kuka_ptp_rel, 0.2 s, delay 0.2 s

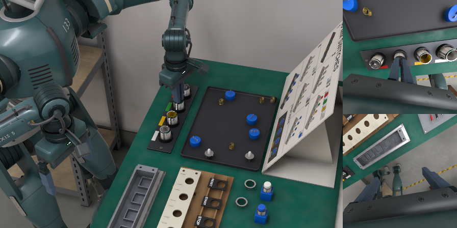R joints 107 59 -84 116 108 -104 60, 379 -243 240, 0 0 -100, 0 -100 0, 110. L joints 59 70 -67 133 78 -92 57, 324 262 55, 1 0 -100, -7 -100 0, 7. Torso joints 388. Base. Camera 1076 -783 1195, -44 58 -68, 82 57 -4

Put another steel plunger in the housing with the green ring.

L: PTP_REL {A1 -0.04, A2 -0.02, A3 -0.05, A4 -0.02, A5 -0.05, A6 0.01, A7 -0.02}
L: GRIP(21.6)
